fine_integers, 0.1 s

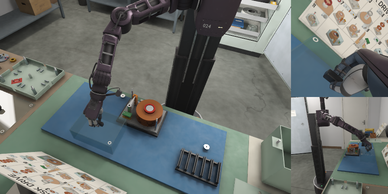R 566 -461 114, -1 0 -100, 97 -25 -1, 9, tips 13 27 105, 21 49 106, 6 49 106, -8 34 48, -18 34 44. Base. Camera 995 -226 799, -67 -6 -74, -14 99 5
56631,-46074,11376,-24820,-19192,68,900,1306,2730,10461,2064,4873,10574,581,4906,10565,-806,3416,4817,-1789,3359,4401,0,0,0

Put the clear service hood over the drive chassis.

55934,-45108,16056,-24848,-19185,19,0,1480,4472,9809,1835,3995,10206,469,4100,10147,-810,3428,4788,-1789,3457,4304,0,-2,2
